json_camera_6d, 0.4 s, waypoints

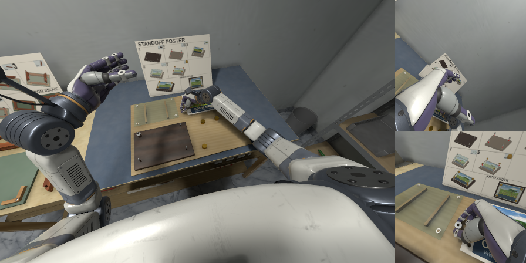R -86 -128 757, -51 63 59, -34 -78 53, 5, tips 15 31 124, 16 58 125, 7 44 71, -10 40 63, -21 40 56. L -185 -170 338, 83 -50 25, 55 63 -55, 96, tips 15 12 123, 21 -106 124, 4 -106 125, -13 -107 122, -28 -104 102. Base. Head -15 56. Camera 584, 0 -56 -83
{"right": {"position": [-0.086, -0.128, 0.757], "rotation": [-0.787, -0.067, -0.613, -0.343, -0.778, 0.527], "gripper": 0.005, "thumb": [0.015, 0.031, 0.124], "index": [0.016, 0.058, 0.125], "middle": [0.007, 0.044, 0.071], "ring": [-0.010, 0.040, 0.063], "little": [-0.021, 0.040, 0.056]}, "left": {"position": [-0.185, -0.170, 0.338], "rotation": [-0.112, -0.596, -0.795, 0.545, 0.632, -0.550], "gripper": 0.096, "thumb": [0.015, 0.012, 0.123], "index": [0.021, -0.106, 0.124], "middle": [0.004, -0.106, 0.125], "ring": [-0.013, -0.107, 0.122], "little": [-0.028, -0.104, 0.102]}, "base": [0.000, 0.000, 0.000], "head": [-0.262, 0.979]}

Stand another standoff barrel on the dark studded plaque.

{"right": {"position": [-0.088, -0.141, 0.729], "rotation": [-0.787, -0.067, -0.613, -0.343, -0.778, 0.526], "gripper": 0.000, "thumb": [0.016, 0.044, 0.121], "index": [0.018, 0.047, 0.122], "middle": [0.007, 0.044, 0.066], "ring": [-0.010, 0.040, 0.059], "little": [-0.021, 0.040, 0.054]}, "left": {"position": [-0.185, -0.170, 0.338], "rotation": [-0.112, -0.596, -0.795, 0.545, 0.632, -0.550], "gripper": 0.096, "thumb": [0.015, 0.012, 0.123], "index": [0.021, -0.106, 0.124], "middle": [0.004, -0.106, 0.125], "ring": [-0.013, -0.107, 0.122], "little": [-0.028, -0.104, 0.102]}, "base": [0.000, 0.001, 0.000], "head": [-0.263, 0.979]}
